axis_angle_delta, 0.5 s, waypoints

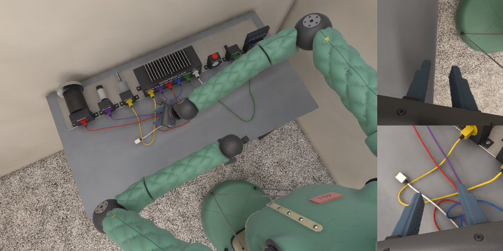R 675 230 115, 36 55 -75, 84 -54 1, 48. L 393 35 64, 0 0 -100, -98 18 0, 28. Base. Camera 320 257 1141, 24 -13 -96, -45 -89 1

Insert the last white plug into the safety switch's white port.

right position: -3.9 10.6 -4.8; rotation: -0.05 0.03 1.00 22.6
left position: 0.0 0.0 0.0; rotation: 0.99 -0.15 -0.04 0.1
base: 0.0 0.0 0.0
